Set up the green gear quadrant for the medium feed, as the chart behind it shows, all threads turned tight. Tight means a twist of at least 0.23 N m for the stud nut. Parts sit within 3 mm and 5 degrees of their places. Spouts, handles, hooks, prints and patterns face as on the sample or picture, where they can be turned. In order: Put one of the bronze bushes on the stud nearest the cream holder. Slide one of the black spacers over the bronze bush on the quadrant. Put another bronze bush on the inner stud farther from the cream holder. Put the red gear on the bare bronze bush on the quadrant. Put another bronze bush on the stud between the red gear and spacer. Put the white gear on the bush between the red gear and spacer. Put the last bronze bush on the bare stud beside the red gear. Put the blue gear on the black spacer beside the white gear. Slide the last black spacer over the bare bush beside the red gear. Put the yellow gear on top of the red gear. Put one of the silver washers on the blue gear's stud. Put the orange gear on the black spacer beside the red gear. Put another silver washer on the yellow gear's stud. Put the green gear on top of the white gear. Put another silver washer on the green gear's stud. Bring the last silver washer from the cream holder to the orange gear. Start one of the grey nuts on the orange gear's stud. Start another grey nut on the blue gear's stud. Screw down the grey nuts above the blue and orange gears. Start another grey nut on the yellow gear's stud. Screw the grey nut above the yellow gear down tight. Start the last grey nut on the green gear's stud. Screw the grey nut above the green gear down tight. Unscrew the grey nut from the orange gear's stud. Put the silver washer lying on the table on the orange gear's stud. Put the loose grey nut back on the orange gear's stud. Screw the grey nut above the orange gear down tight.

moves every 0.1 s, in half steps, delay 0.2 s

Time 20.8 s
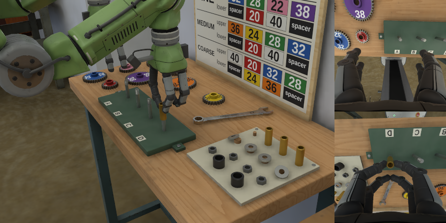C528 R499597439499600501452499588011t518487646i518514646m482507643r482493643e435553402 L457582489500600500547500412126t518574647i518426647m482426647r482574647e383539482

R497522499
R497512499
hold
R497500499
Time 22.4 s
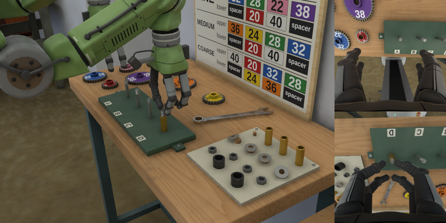C528 R501593436499600501452498588022t518481647i518519646m482513644r482487644e436551401 L457582489500600500547500412126t518574647i518426647m482426647r482574647e383539482

R567506397497500499500
R571516390m500503501
R566520393
R558522407
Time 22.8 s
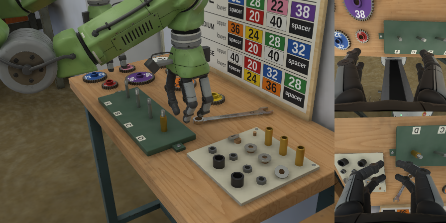C528 R514593417499600501452499588025t518480647i518520646m482519646r482481646e442550399 L457582489500600500547500412126t518574647i518426647m482426647r482574647e383539482

R540522434
R523522461
R510522482r500499500
R501520495
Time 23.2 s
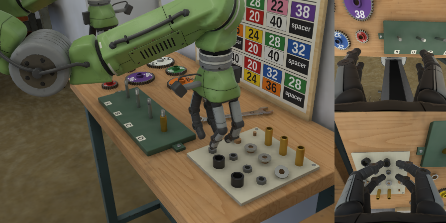C528 R523597402499600501452499588025t518479647i518520646m482520646r482480646e448550396 L457582489500600500547500412126t518574647i518426647m482426647r482574647e383539482

R497514499
R498508501
hold
hold
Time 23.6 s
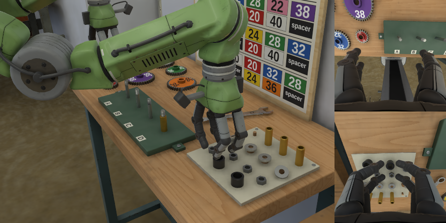C528 R523601401499600500452499588025t518479647i518520646m482520646r482480646e448551396 L457582489500600500547500412126t518574647i518426647m482426647r482574647e383539482

hold
R498506501t500501500i500499500m500499500r500501500
R501514502499502498500t500505498i500494498m500494498r500506498
R501522502t500502500i500498500m500498500r500501500
R501528502t500502500i500497500m500497500r500502500
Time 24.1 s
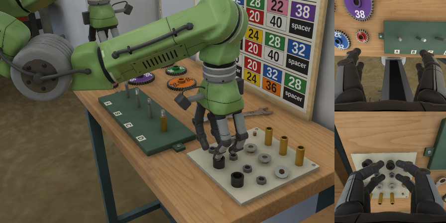C528 R524602401500600500453500588022t518481646i518519646m482519646r482481646e448552396 L457582489500600500547500412126t518574647i518426647m482426647r482574647e383539482

R498528501t500504499i500494498m500494498r500506498
R498522501t500501500i500499500m500499500r500501500
R497514499t500499501i500502501m500502501r500499501
R497510499
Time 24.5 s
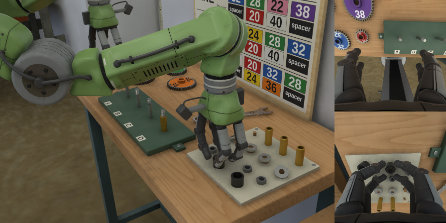C528 R524608402500600500453500588013t518485645i518514645m482514645r482485645e448554396 L457582489500600500547500412126t518574647i518426647m482426647r482574647e383539482

hold
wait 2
Rt500506500i500495500m500495500r500505500
R496498500
Rt500506500i500495500m500495500r500505500
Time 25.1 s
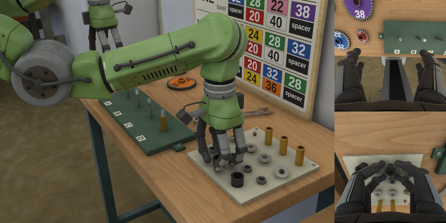C528 R524609402500600500453500588019t518482647i518518647m482518647r482482647e447554396 L457582489500600500547500412126t518574647i518426647m482426647r482574647e383539482

R497498499t500506500i500495500m500494500r500505500
Rt500506500i500495500m500495500r500505500
Rt500506500i500495500m500494500r500505500
Rt500505500i500494500m500494500r500505500
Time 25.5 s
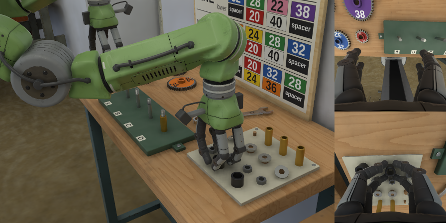C528 R524609401500600500453500588006t518490647i518512647m482511647r482488647e447554396 L457582489500600500547500412126t518574647i518426647m482426647r482574647e383539482

Ri500494500r500505500
R496498500t500504498i500495498m500495498r500504498
R493494504t500507497i500491496m500491496r500509497
R488486512
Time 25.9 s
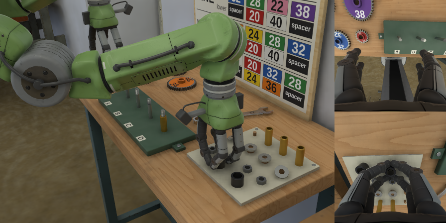C528 R524609401500600500453500588000t518494648i518508648m482507648r482493647e447555396 L457582489500600500547500412126t518574647i518426647m482426647r482574647e383539482

R473468533t500508496i500488495m500489495r500511495
R453450554i500489495m500490495r500510495
R434434577t500507497r500509496
R421428594t500507497i500488495m500489495r500510496
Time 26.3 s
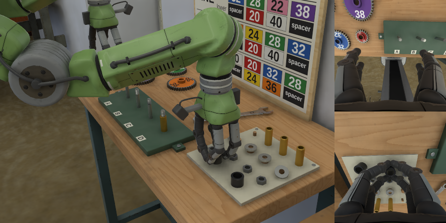C528 R520605406500600500453500588000t519496647i518507647m482506647r482494647e443554397 L457582489500600500547500412126t518574647i518426647m482426647r482574647e383539482

R415436600
R417450599i500489495
R429472584
R444492566m500490496r500509496
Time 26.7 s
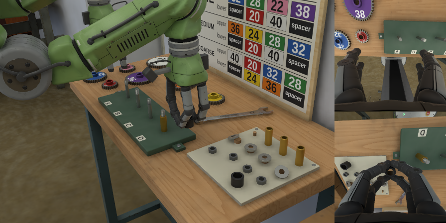C528 R505592424501600499453501588000t519495647i518507647m482506647r482494647e434551399 L457582489500600500547500412126t518574647i518426647m482426647r482574647e383539482

R464512540
R482526520
R492526507e495510499
R496522500t500507497e496504498
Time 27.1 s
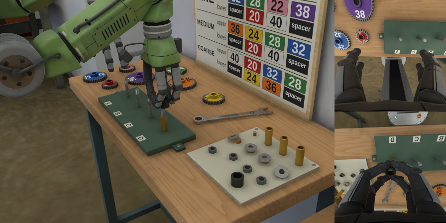C528 R495592436501600499453501588000t519495647i518507647m482506647r482494647e431552400 L457582489500600500547500412126t518574647i518426647m482426647r482574647e383539482

R497512499i500490496
R497506499
R497502499
Rm500491496
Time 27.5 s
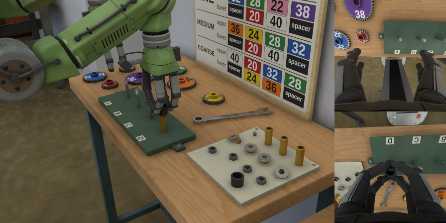C528 R495596437500600500453500588000t519495647i518507647m482506647r482494647e431553399 L457582489500600500547500412126t518574647i518426647m482426647r482574647e383539482

R499500498
hold
hold
hold
R499500498
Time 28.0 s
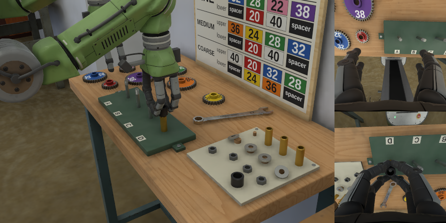C528 R495596437500600500453500588000t519496647i518507647m482506647r482494647e431553399 L457582489500600500547500412126t518574647i518426647m482426647r482574647e383539482

R499504498
R500506500
R498508501
R497514499
R497520499
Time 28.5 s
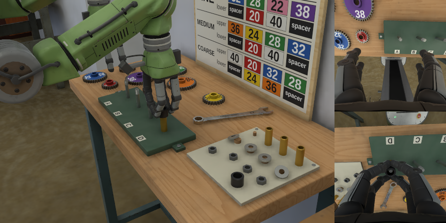C528 R495597437500600500453500588000t519496647i518507647m482506647r482494647e431554399 L457582489500600500547500412126t518574647i518426647m482426647r482574647e383539482

R499528498
R500534500
R497532499
R498524501
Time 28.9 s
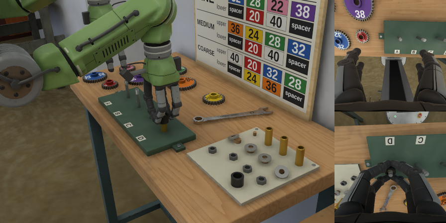C528 R495603437500600500453500588000t519496647i518507647m482506647r482494647e430556399 L457582489500600500547500412126t518574647i518426647m482426647r482574647e383539482

R497516499
R497508499
hold
R497500499
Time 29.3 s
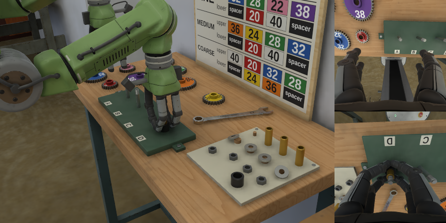C528 R495607437500600500453500588000t519496647i518507647m482506647r482494647e429558399 L457582489500600500547500412126t518574647i518426647m482426647r482574647e383539482

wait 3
Rt500506497i500490496r500508496
Rt500501498i500496497m500497497r500503497
R499498498t500491499i500506499m500507499r500493499
R499492498t500485500i500513500m500514500r500486500
R500470500t500486501i500514501m500514501r500486501
R500446500i500510501m500511501
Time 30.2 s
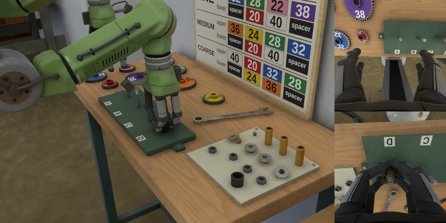C528 R495607437500600500453500588001t519491646i518509646m482508646r482492645e429558399 L457582489500600500547500412126t518574647i518426647m482426647r482574647e383539482

R512428497500496500500t500496500i500505500m500505500
R528426492500490500500
R562446486500478500500
R593474480500468500500
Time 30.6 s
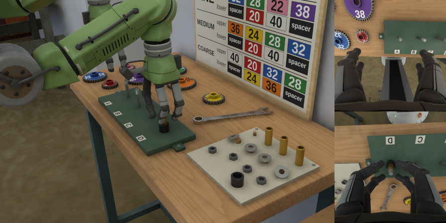C528 R497596436500600500451500587025t519479647i518521647m482520647r482479647e433553400 L457582489500600500547500412126t518574647i518426647m482426647r482574647e383539482

R621492472500460500500
R635500468500454500500
R641504467499452498500
R639508468499452498500
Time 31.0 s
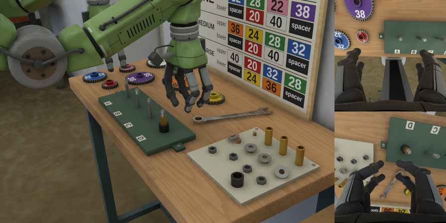C528 R517591432499600500432499574026t519479647i518521647m482521647r482479647e451547405 L457582489500600500547500412126t518574647i518426647m482426647r482574647e383539482

R629508470501456497500
R615508473501460497500
R584508480500470496500
R554508489500482496500
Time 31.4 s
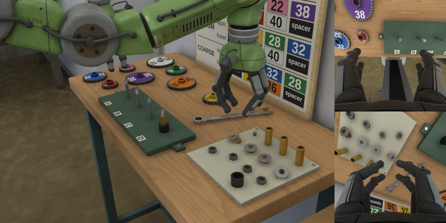C528 R545593425498600500412498548026t519479647i518521647m482521647r482479647e473538407 L457582489500600500547500412126t518574647i518426647m482426647r482574647e383539482

R525510495501492497500
R506508499501496497500
R498506501
R497504502501500497500
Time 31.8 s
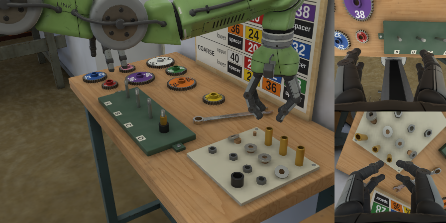C528 R555595422499600500407499537026t519479647i518521647m482521647r482479647e480535407 L457582489500600500547500412126t518574647i518426647m482426647r482574647e383539482

hold
hold
hold
hold
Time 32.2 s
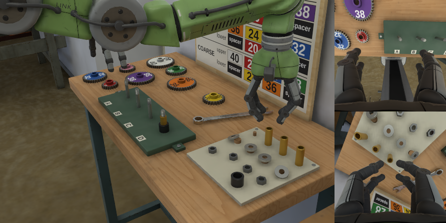C528 R555596423500600500407500537026t519479647i518521647m482521647r482479647e479536407 L457582489500600500547500412126t518574647i518426647m482426647r482574647e383539482

R498506501
R498514501
R497524502
R496528500
R497526499
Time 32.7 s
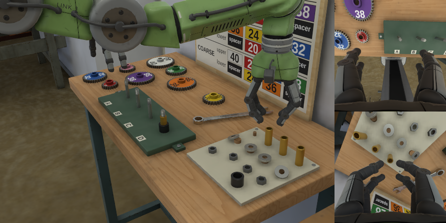C528 R555598423500600500407500537026t519479647i518521647m482521647r482479647e479536407 L457582489500600500547500412126t518574647i518426647m482426647r482574647e383539482

R497520499
R498514501
R497510499
hold
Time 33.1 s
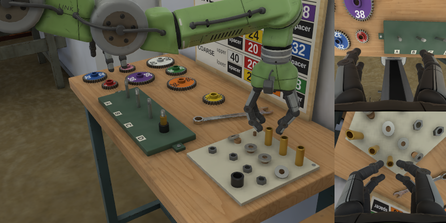C528 R555604423500600500407500537026t519479647i518521647m482521647r482479647e479538407 L457582489500600500547500412126t518574647i518426647m482426647r482574647e383539482

hold
hold
Rt500505500i500495500m500495500r500505500
hold
Rt500505500i500495500m500495500r500505500
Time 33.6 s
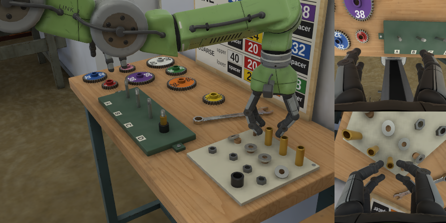C528 R555605423500600500407500537026t519479647i518521647m482521647r482479647e479538407 L457582489500600500547500412126t518574647i518426647m482426647r482574647e383539482

Rt500505500i500494500m500495500r500506500
Rt500503499i500495499m500496499r500505499
Rt500507498i500490497m500491497r500510497
Rt500507497i500490496m500491496r500509496
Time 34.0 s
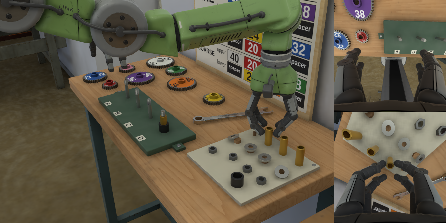C528 R555605423500600500407500537014t519485647i518515647m482515647r482485647e479538407 L457582489500600500547500412126t518574647i518426647m482426647r482574647e383539482

Rt500508497i500490496m500492497r500508497
Ri500490496 Lt500497500i500503500m500503500r500497500
R498494501 L498498501500498500500t500492500i500509500m500509500r500491500
R495486503 L497498502500496500500t500488500i500512500m500512500r500488500
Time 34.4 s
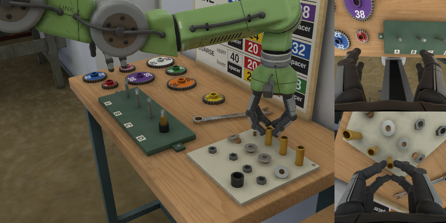C528 R555605423500600500407500537011t519486646i518514646m482507644r482494644e479538407 L457582489500600500547500412126t518573647i518427647m482427647r482573647e383539482

R485470509500504500500m500497499 L495496508500488500500t500489500i500511500m500511500r500489500
R469456518500508500500 L493496516500478500500t500492500i500511500m500511500r500489500
R440446536500514500500 L489494525500466500500t500494500i500511500m500511500r500489500
R412442555500522500500 L487496533500454500500t500495500i500511500m500511500r500489500
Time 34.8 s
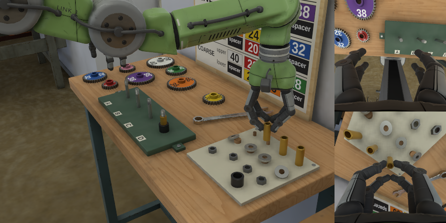C528 R553600425500600500408500539011t519487646i518514646m482507644r482494644e477538407 L457581491499600500555500416104t518560647i518440647m482440647r482560647e383539482

R389442571498530501500 L484498540500444500500t500495500i500511500m500511500r500489500
R377446578499532503500 L484502547502436499500t500493500i500511500m500511500r500489500
R373462580499534503500 L485510549502432499500t500492500i500511500m500511500r500489500
R374478582499534503500 L487518548502430499500t500491500i500511500m500511500r500489500e498516504
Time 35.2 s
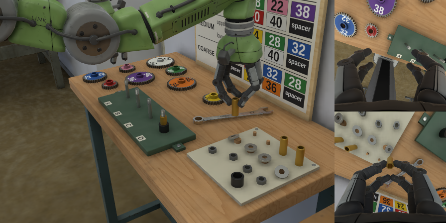C528 R533588438501600500417501556011t519487646i518514646m482507644r482493644e462542410 L455581498500600500582500442084t518553647i518453647m482453647r482547647e382540483

R374492582499534503500 L487526548500430500500t500491500i500505500m500505500r500495500e498514504
R373498580501534502500e436510506 L487530548500430500500t500491500i500505500m500505500r500495500e500520504
R373504580501534502500e438504502 L486534546502434499500t500492500i500502500m500502500
R377504578502532503500e449500505 L485532541502438499500t500499499i500507499m500507499r500493499e499520503
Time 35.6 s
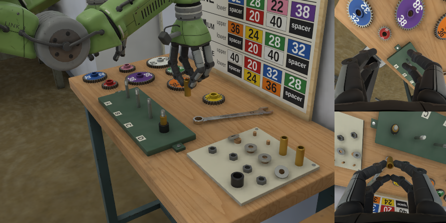C528 R508585455501600500433501574011t519487646i518514646m482507644r482493644e447546412 L452586509500600499599500489064t518542647i518462647m482462647r482538647e382544484

R388506570500530504500 L488534535502448499500t500490498i500518496m500518496r500482496
R408504557501524502500 L490534527500458500500t500499500i500501500m500501500r500499500
R438506537501516502500 L494536517500472500500t500497501i500495501m500495501r500505501
R467504520501508502500 L496534509500484500500
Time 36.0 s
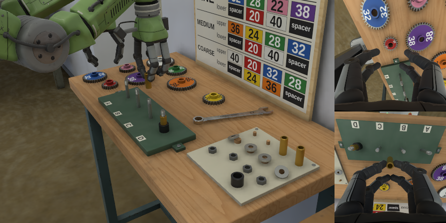C528 R485586469501600500449501586011t519487646i518514646m482507644r482493644e438547413 L450593516500600500596500527044t518534646i518474645m482474645r482526645e382548484

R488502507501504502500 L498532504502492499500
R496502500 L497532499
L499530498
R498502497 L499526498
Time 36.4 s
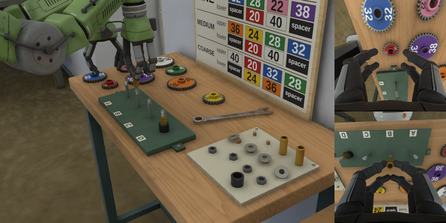C528 R481587472500600500453500588011t519487646i518514646m482507644r482493644e437548414 L450600518500600500594500534055t518535647i518464647m482464647r482535647e381552484

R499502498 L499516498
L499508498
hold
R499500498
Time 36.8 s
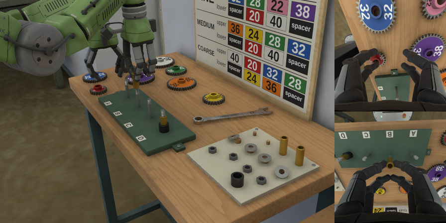C528 R481588472500600500452500588011t519487646i518514646m482507644r482493644e437548413 L450604518500600500594500534055t518535647i518464647m482464647r482536647e381553484

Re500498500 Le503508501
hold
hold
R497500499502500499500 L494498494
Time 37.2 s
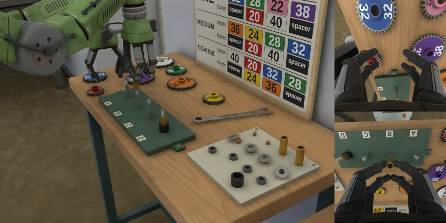C528 R481588472500600500452500588011t519487646i518514646m482507644r482493644e437548413 L450605518501600500594499534055t518535647i518464647m482464647r482536647e381554484

R496502498504500495500 L488498488
R496506498 L477494474501500502500
R498512497 L467492461
R496522498 L461494454
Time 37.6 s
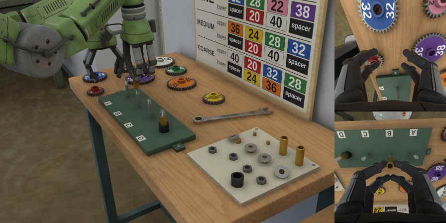C528 R481589472502600502452500588011t519487646i518514646m482507644r482493644e436549412 L448604516500600500594500534055t518535647i518464647m482464647r482536647e379554483

R498532497 L462498455500498500500
R499540498 L472500468
R500544500 L485502483
R500540500 L496502493
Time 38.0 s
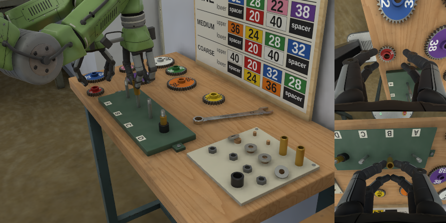C528 R481595472502600502452500588011t519487646i518514646m482507644r482493644e435553412 L440603507500600501594500535055t518535647i518464647m482464647r482536647e370554479

R499534498 L498504497
R499522498 L499504498
R496512498
hold
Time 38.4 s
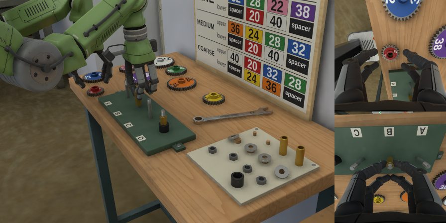C528 R481602472502600502452500588011t519487646i518514646m482507644r482493644e435556411 L440604507500600500594500535055t518535647i518464647m482464647r482536647e369554479

hold
hold
R499500498t500505498i500492497m500498499r500502499 L499506498
R499498498t500502500i500497499m500499500r500501500 L499514498500502500500
R499492498t500499500i500501500m500501500r500499500 L496522498
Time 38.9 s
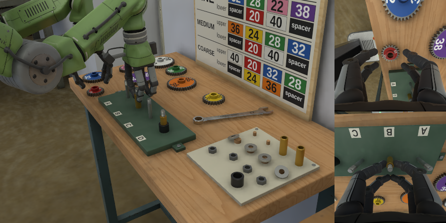C528 R481603472502600502452500588011t519487646i518514646m482507644r482493644e434556411 L440604507500600500594500535055t518535647i518464647m482464647r482536647e369554479

R499488498t500499500i500501500m500502500r500498500 L497526499
R499482498t500498500i500502500m500502500r500498500 L499526498
R499478498t500498500i500502500m500503500r500497500 L499524498
R499482498t500495500i500505500m500507501r500492501 L499518498
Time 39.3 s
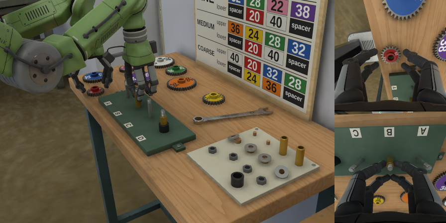C528 R481601472502600502452499588014t519485647i518515647m482508644r482492644e435555411 L440609507500600500594500534055t518535647i518464647m482464647r482536647e369556479

Rm500509502r500491502 L499512498
Rm500508502r500491502 L499506498
R500500500m500506502
Rm500504501r500496501 Lm500501500r500501500
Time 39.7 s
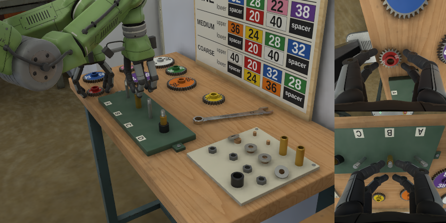C528 R481599472502600502452499588023t519480647i518519647m482515645r482485645e435554411 L440612507500600500594500534056t518535647i518464647m482464647r482535647e369557479

hold
Li500501500
hold
hold
